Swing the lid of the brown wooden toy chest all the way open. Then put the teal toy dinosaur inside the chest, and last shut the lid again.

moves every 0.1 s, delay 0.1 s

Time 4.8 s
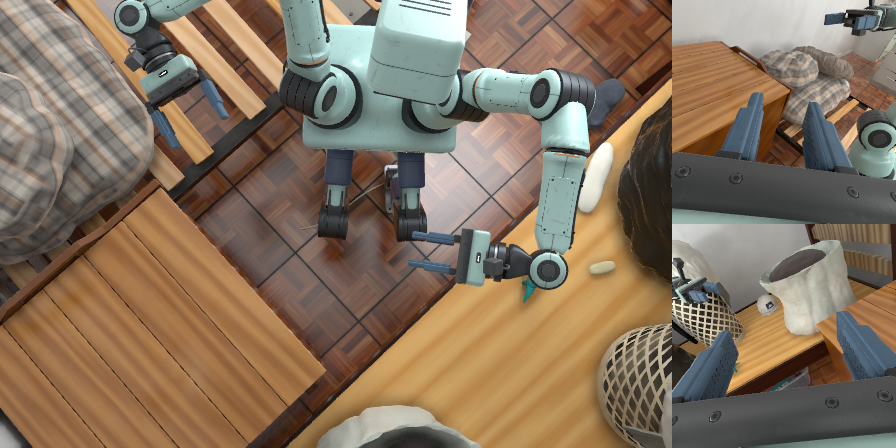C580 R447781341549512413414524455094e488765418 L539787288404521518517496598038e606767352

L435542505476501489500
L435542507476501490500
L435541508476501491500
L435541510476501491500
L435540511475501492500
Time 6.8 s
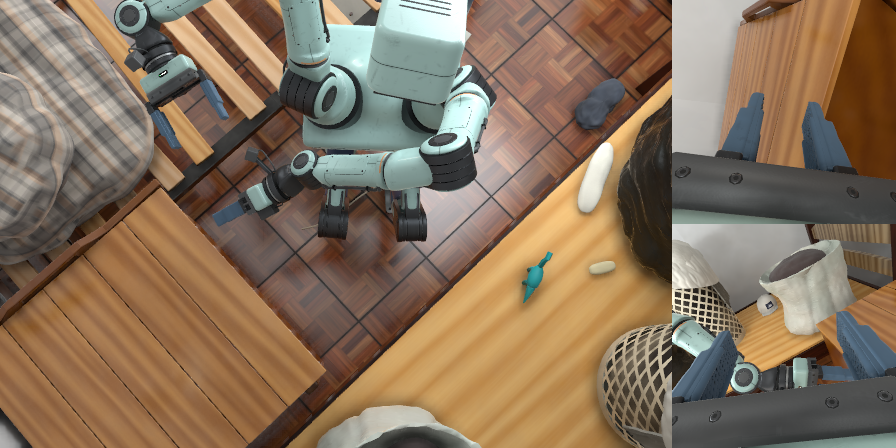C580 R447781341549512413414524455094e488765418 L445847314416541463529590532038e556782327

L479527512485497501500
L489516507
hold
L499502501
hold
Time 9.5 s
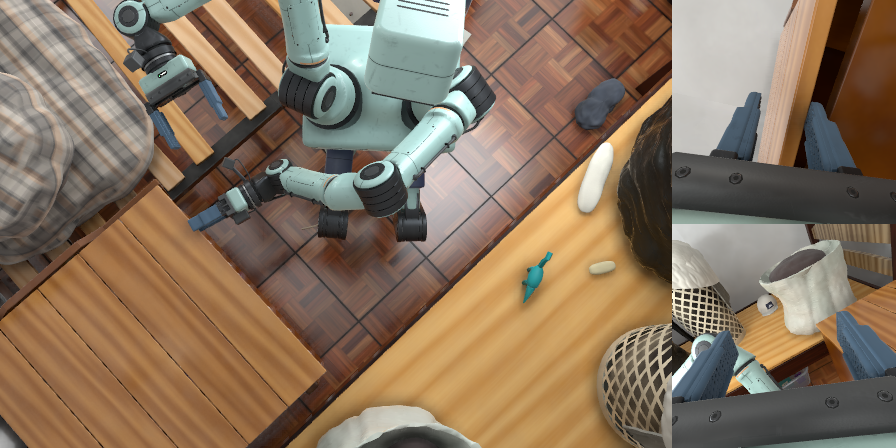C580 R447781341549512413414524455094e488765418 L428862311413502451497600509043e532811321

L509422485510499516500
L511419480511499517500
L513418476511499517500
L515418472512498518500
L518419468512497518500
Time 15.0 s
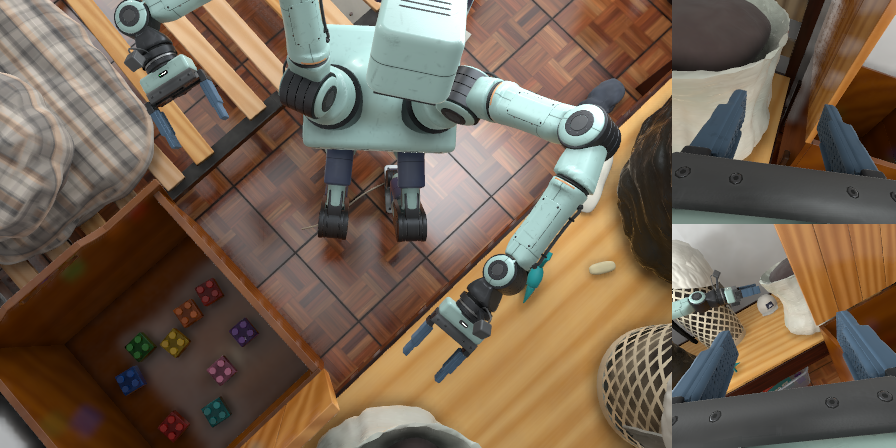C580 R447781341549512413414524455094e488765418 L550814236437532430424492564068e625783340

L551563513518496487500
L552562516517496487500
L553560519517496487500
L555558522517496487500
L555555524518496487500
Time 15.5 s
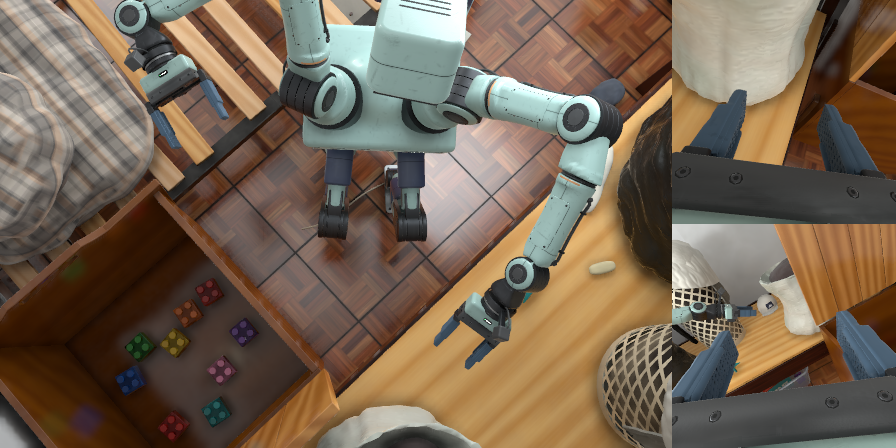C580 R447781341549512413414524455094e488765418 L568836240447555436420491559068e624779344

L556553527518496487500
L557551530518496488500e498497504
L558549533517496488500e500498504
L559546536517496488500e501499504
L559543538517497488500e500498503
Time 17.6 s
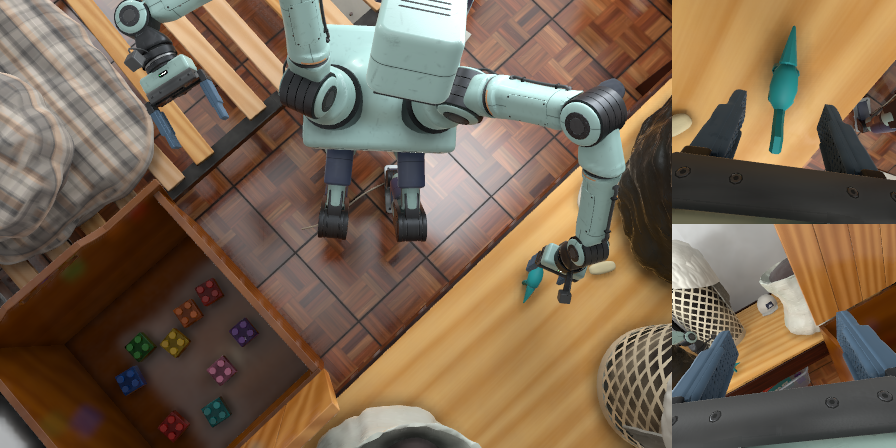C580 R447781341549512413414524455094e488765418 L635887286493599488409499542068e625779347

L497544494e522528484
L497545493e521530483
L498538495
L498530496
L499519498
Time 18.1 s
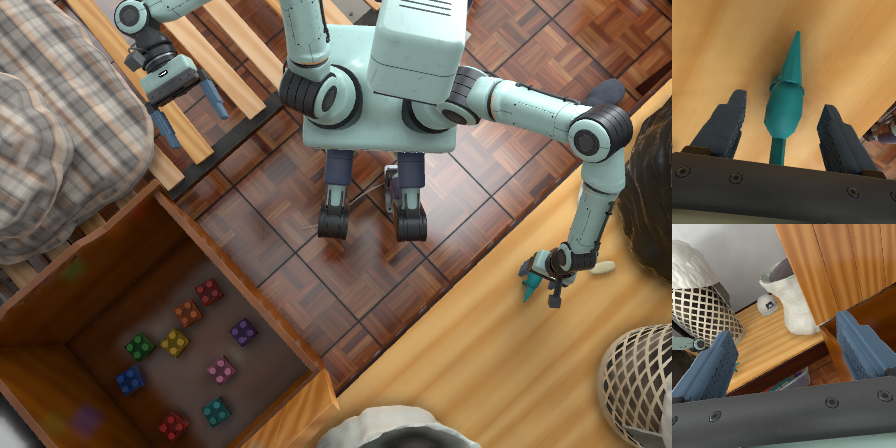C580 R447781341549512413414524455094e488765418 L634901284493599488409499542068e632788342

hold
hold
hold
hold
R500500500500500500466 L500500500500500500460
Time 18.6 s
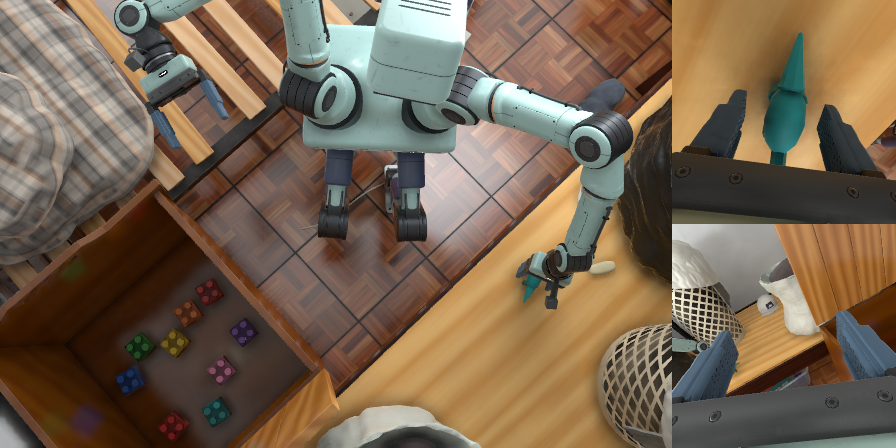C580 R447781341549512413414524455094e488765418 L634905283493599487409499542068e633791340

L500500500500500500460
L500500500500500500460
L500500500500500500490
L499498499500500500490
R502502498500499504500 L497486499499498501490
R504503496500498508500 L493471497497496504500
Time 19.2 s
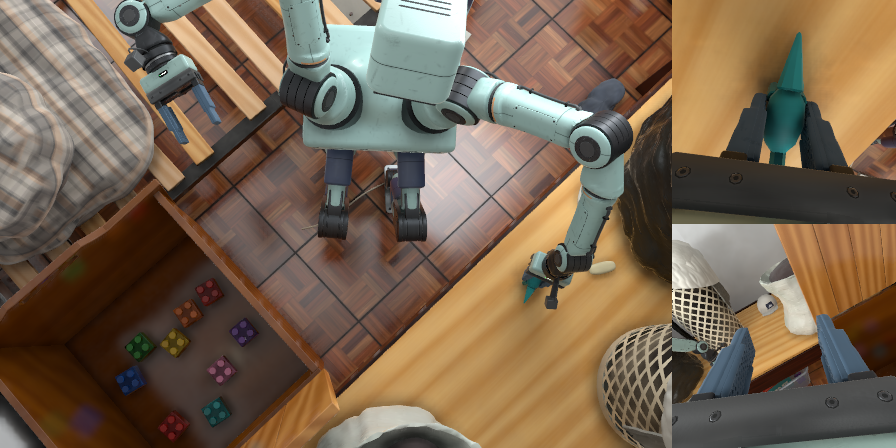C580 R447781341549512413414524455060e488765418 L634905283493599487409499542034e633791340

R507506492500497512500 L484455495494492507500
R510509489500496515500 L473446493491489511500
R513511484500495517500 L461444491490486514500
R515512482500495518500 L452446489489485516500e472466523
R517513480499494518500 L446450487490484517500
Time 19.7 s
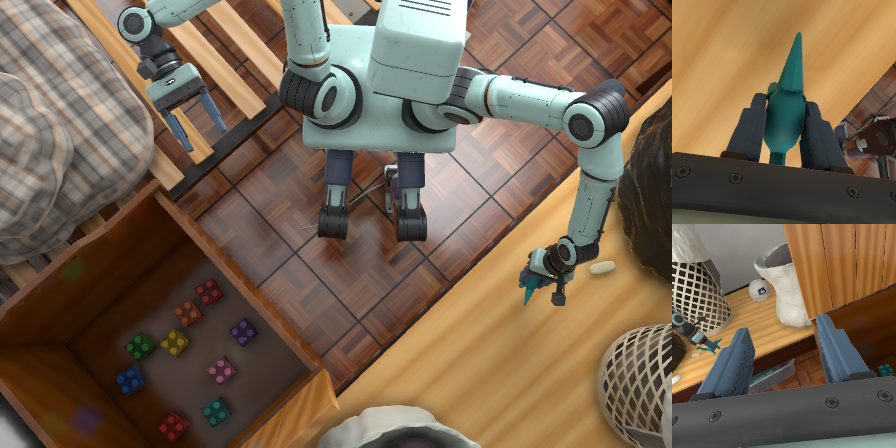C580 R451784337550521416413509451060e489765418 L625887281484596477405492530034e627780347

R518514478498494518500 L443454486491484518500
R519515477498493518500 L440458486492484518500
R519515476498493519500 L437461486493484519500
R520515475498493518500 L435464486494483519500
R521515474497493518500 L434465485494483520500
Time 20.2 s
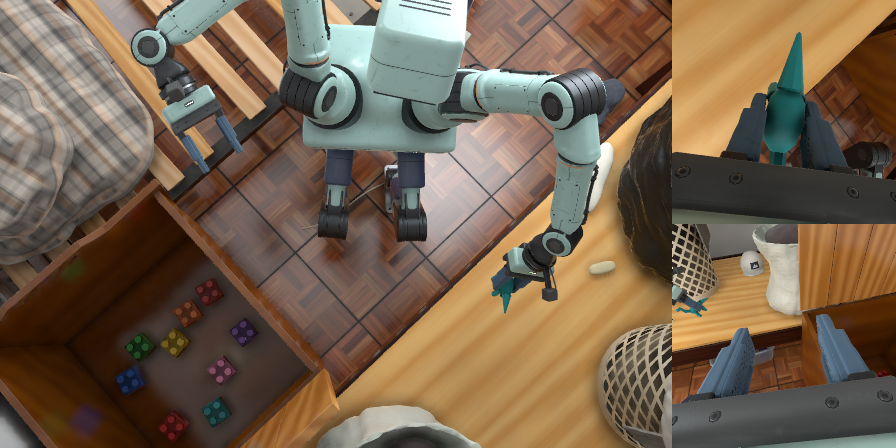C580 R458789328550531420418488444060e490765417 L603870277469587462405472512034e612769352

R522516474497492518500 L433466484495483520500e452485506
R523516473496492518500 L433466484495483520500
R523516472496492518500 L432467485497483520500
R523516471496492517500 L431468485498483520500
R523516471496492517500 L430470486499483520500
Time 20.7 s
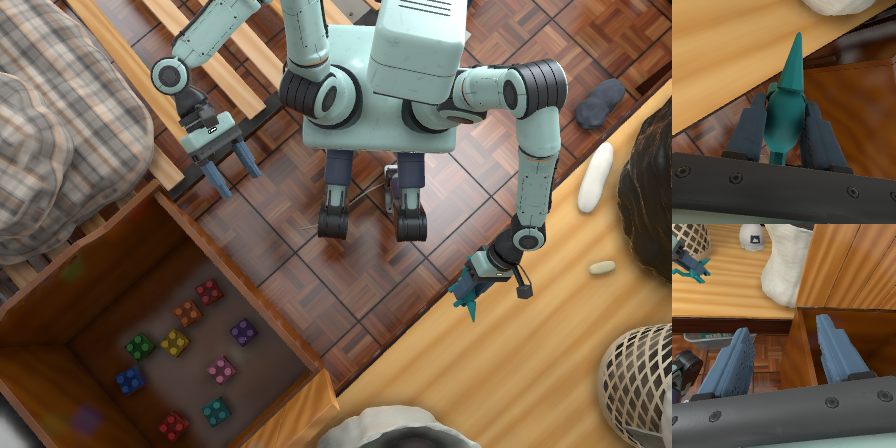C580 R466795318550540423430467437060e490764416 L577858271459575449414449494034e594763354

R524517470495492517500 L430471486499483520500e489495509
R524517469495492517500 L430472486500483520500e495497506
R525517468494492517500 L430473486501483519500e498499501
R525517468494492517500 L430474486502482519500e489500498
R526518468494492517500 L430474487503482519500e470498499
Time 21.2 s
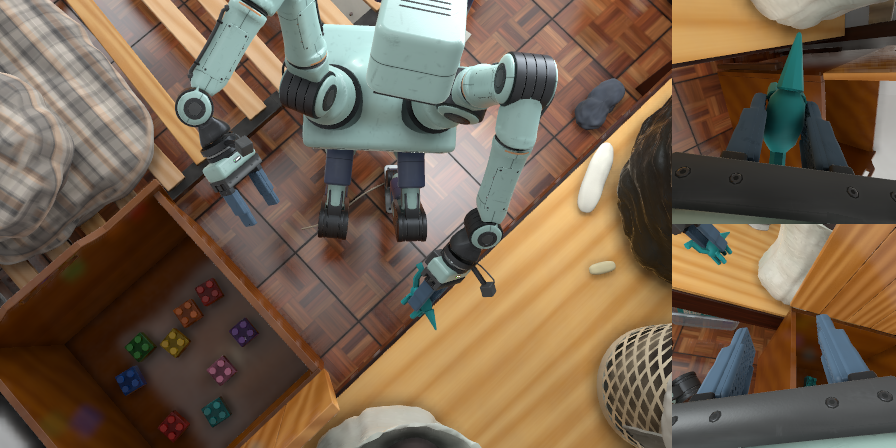C580 R474801307548546426445450433060e487763412 L553848266453565440431431478034e589761358

R525518467494492517500 L431476487505482519500e453498501
R526518467493492516500 L431477487506482518500e445500502
R526518466492492516500 L432480487507482517500e447503502
R526517466492492515500 L433481488508482516500e453505500
R525517467492492515500 L437482489509481515500e462506497
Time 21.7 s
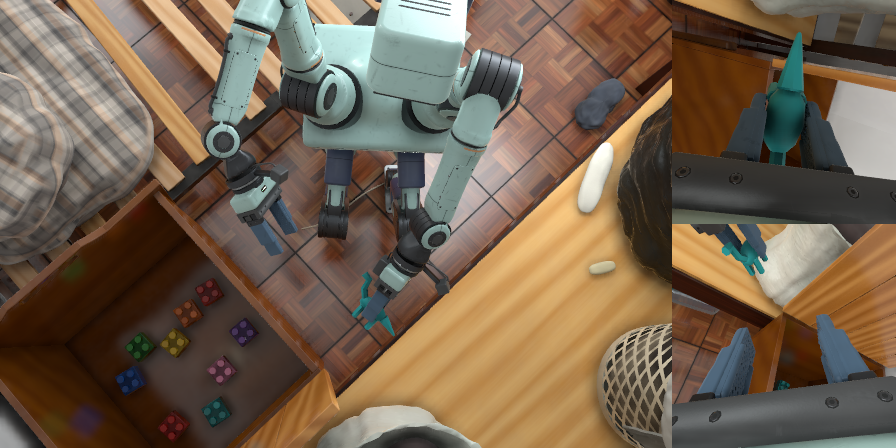C580 R485809293545551427467433433060e482761406 L524838260455557432460419458034e575761358

R523516469492493514500 L442484490510481514500
R519514474493494512500 L453487492510483512500
R515511480494495509500 L465491495509486509500
R509507487496497506500 L479495498507491506500
L489497499
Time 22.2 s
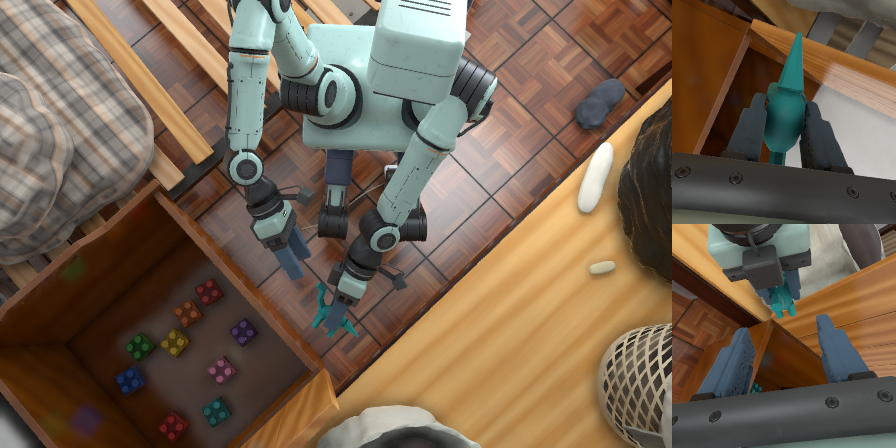C580 R492814282543551426485423438060e476761397 L505833257461560430484420442034e564763355

hold
hold
hold
hold
R506506491
R511512481501500500500
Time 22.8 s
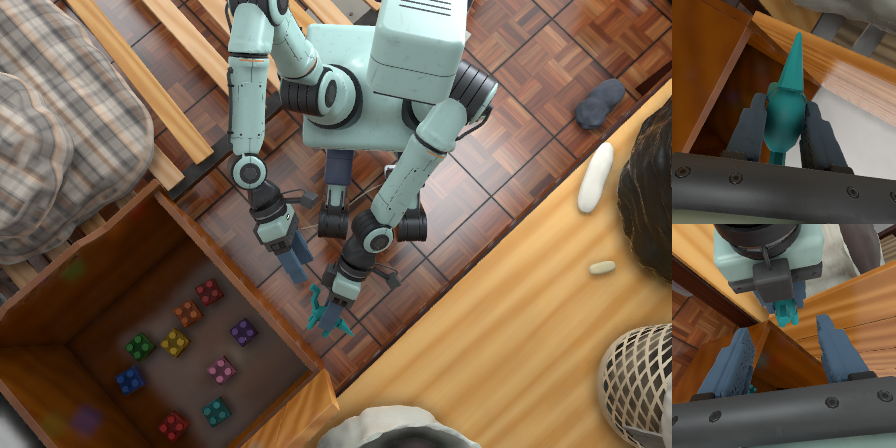C580 R493815281543551426487422439060e475761396 L503832257462561430487422439034e564764353

R514516475
R514516475
R512514480
R510511484
R507507490
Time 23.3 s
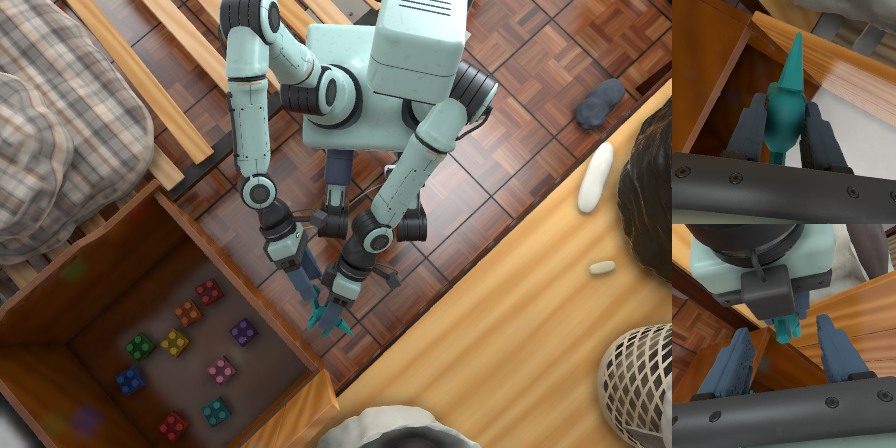C580 R498820273543552426487423438060e471761386 L503832257462561430487422439034e564764353

R504504494
hold
hold
hold
hold
R500500500500500500460
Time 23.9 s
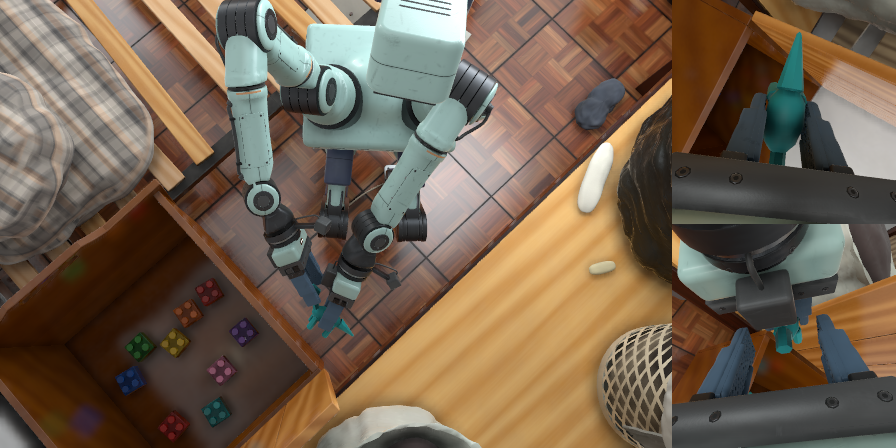C580 R499822271543552426487423438060e470761383 L503832257462561430487422439034e564764353

R500500500500500500460
R500500500500500500460
hold
hold
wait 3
L500500500500500500524
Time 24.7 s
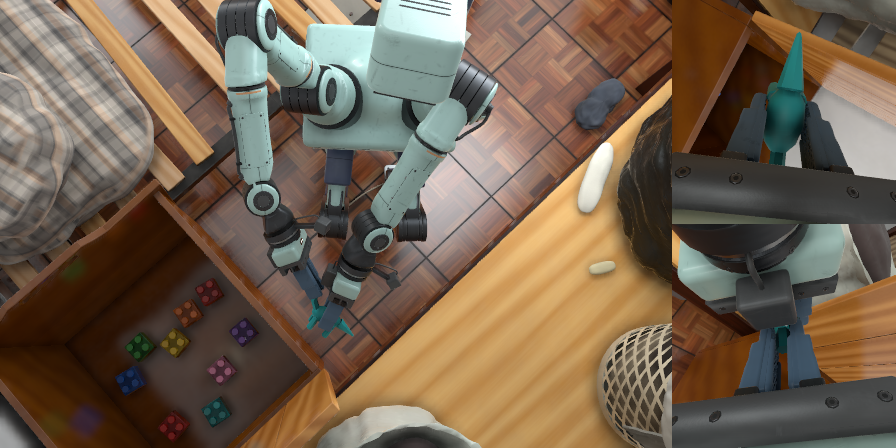C580 R499822271543552426487423438013e470761383 L503832257462561430487422439034e564764353

hold
hold
hold
L502497503
L505492509
L509486517
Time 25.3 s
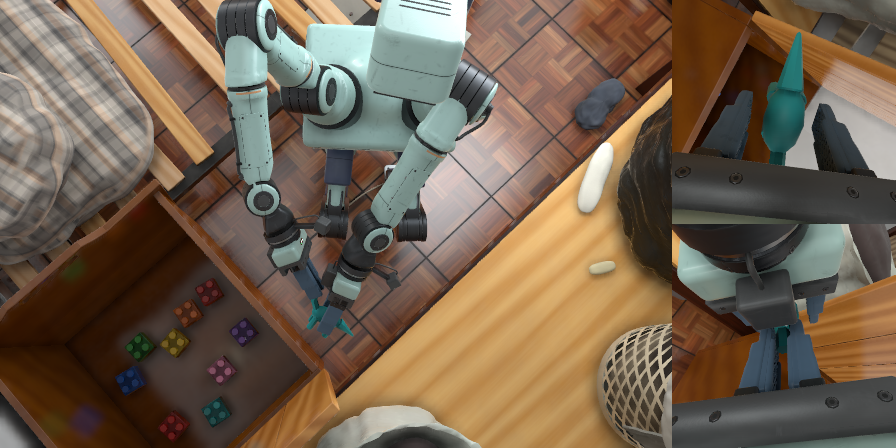C580 R499822271543552426487423438013e470761383 L503832257462561430487422439058e564764354

L512480524
R496500501501500500500 L516473526498503497500
R488501501503499501500 L519464525496507493500e549492516
R478503502505498503500 L522458519493512489500e561497506
R468505501507498504500 L522454512490516487500
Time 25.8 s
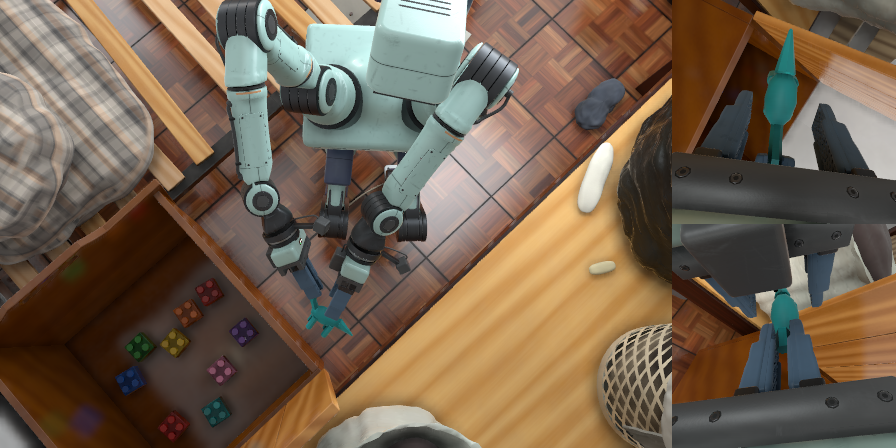C580 R498822271543552427487423437013e470761383 L508824265462560430484421441058e574760360

R460509501508497505500 L521453505488517486500
R452512501510497506500 L519454499486517486500
R447515501511497507500 L517455495485517486500
R444517501512496507500 L515457492483516486500e547521474
R444518502512496508500 L513458490482516487500
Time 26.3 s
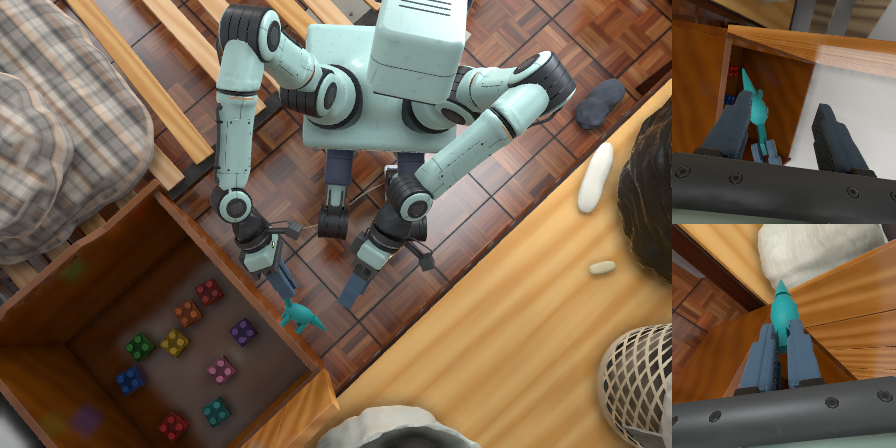C580 R483825272542563435494430429013e471761379 L516806268457556430459418460058e599763355

R443519502512496508500 L511459488482516488500
R444520503512496509500 L509460486481515488500
R444522504512496509500 L507461485481515488500
R444524505512496509500 L506464484480514488500
R445525505512495509500 L505465483480514489500
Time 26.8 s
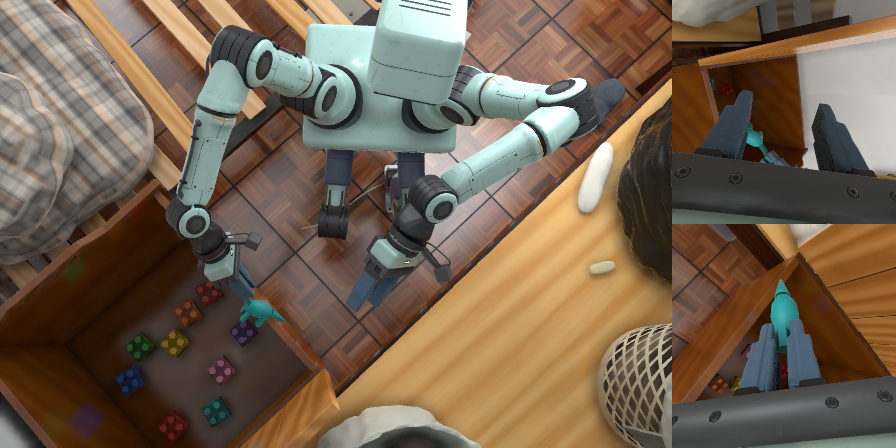C580 R462832272538577448506442419013e467764369 L520790263450547427440421490058e611770347

R446526506513495509500 L504466482480514489500e507509489
R446527506513495510500 L503467481479514489500
R447529507513495510500 L501468480479513488500
R448531508513495511500 L500470479479513489500
R450533509513495511500 L499471478478512489500
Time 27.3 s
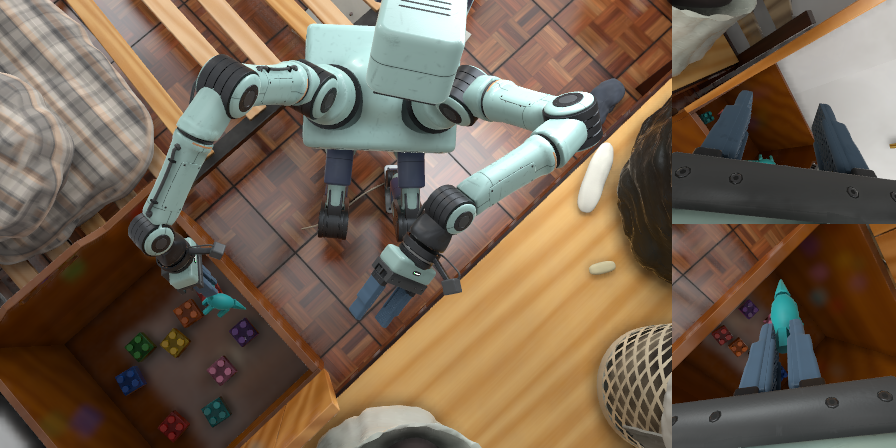C580 R443841275532587463516456412013e461770357 L521778257443536426431431519058e614774343

R451535510513495511500 L498472478478512489500
R454538511512495511500 L496473477478512488500
R456540511512496511500 L495475477478511488500
R459543512512496511500 L494477475478511488500
R462545513512496511500 L493478475477510489500
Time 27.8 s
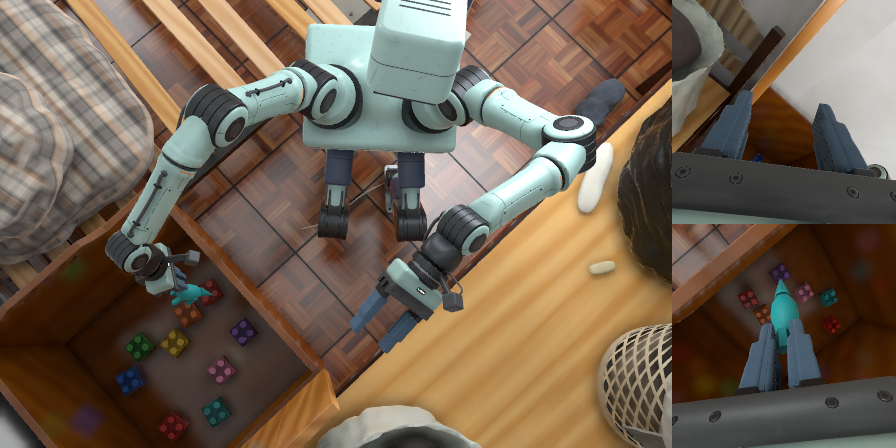C580 R423856279520596482528477407013e454778347 L520766248435523428427454551058e613781333

R466548513511496510500 L491479475477510489500
R471550512509496510500 L490482474477509489500
R476550511508497509500 L488485476478508489500
R483548509506497507500 L488489478480506490500
R489539507505498505500 L489493483485504492500
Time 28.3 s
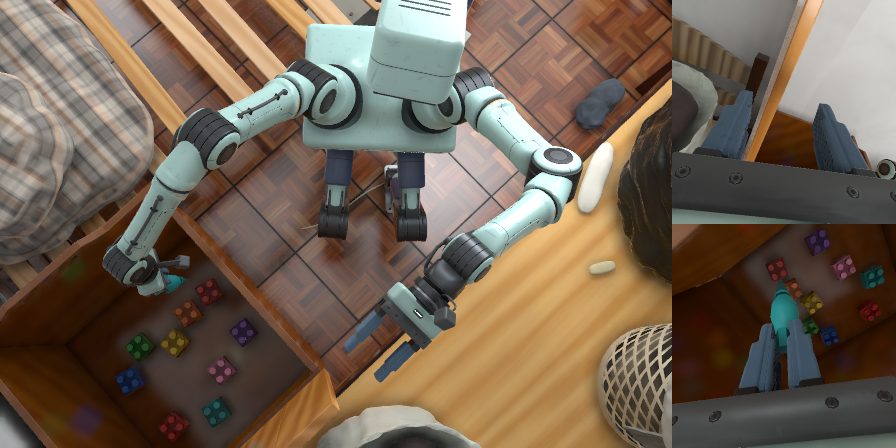C580 R410874283507600496535494406013e450787339 L517758238428512431430482570058e608789321

R494525504
L496498495
hold
hold
hold
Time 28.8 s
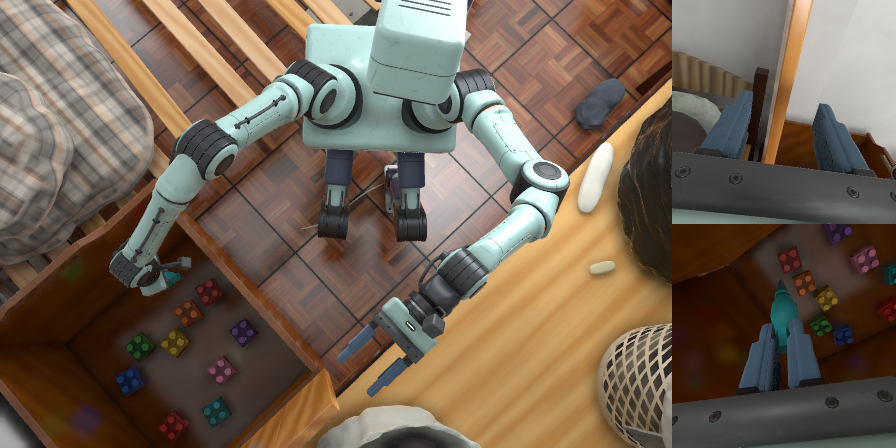C580 R407884285503600501536500407013e448792336 L514757234427508433432497573058e603793317

hold
R497519502
R495538504
R492557506
R490565507
R489568508499500501500
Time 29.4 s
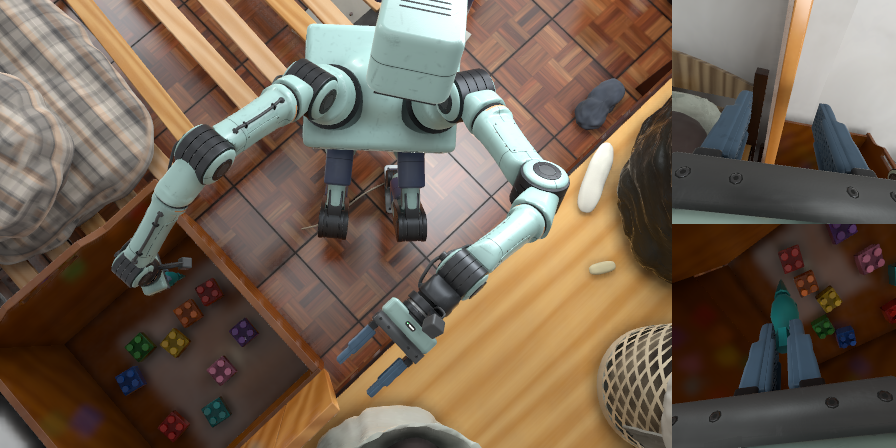C580 R406892286503600501536500407013e446796334 L514757234427508433432496573058e603793317

R488570508
R488570509
R488570509499499501500
R489570509
R489570508499499501500
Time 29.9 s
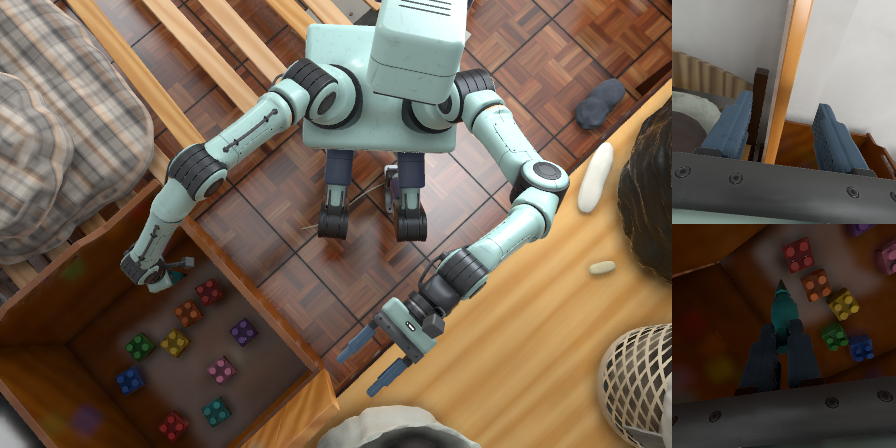C580 R401919289502600500536500407013e440812330 L514757234427508433432496573058e603793317

R489570508
R490568508499500501500
R492561507
R495552505499500501500
R496541503
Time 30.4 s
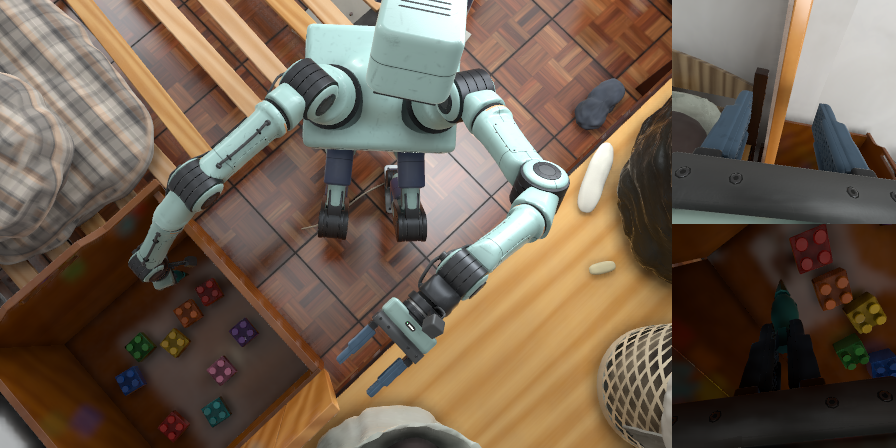C580 R398943292502600500537499407013e435833328 L514757234427508433432496573058e603793317

R498531501
R499520501
hold
hold
hold
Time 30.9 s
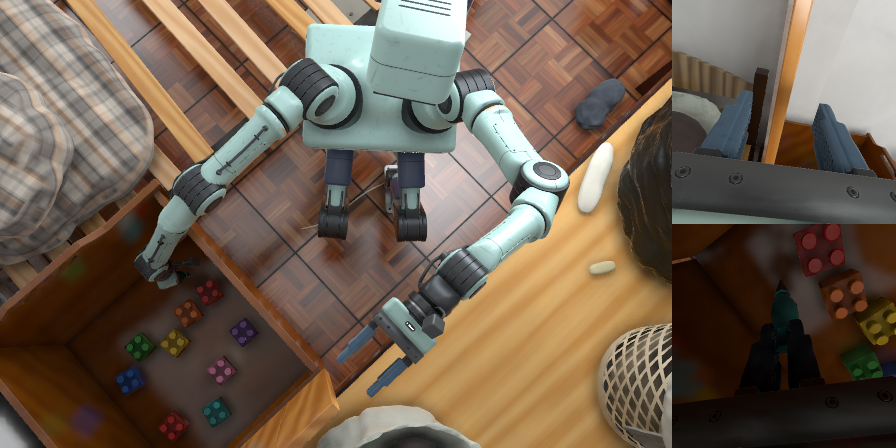C580 R397957293501600499537499407013e435845329 L514757234427508433432496573058e603793317

hold
R500500500500500501540 L500500500500501500480
R500500500500500500540
R500500500500500500530
hold
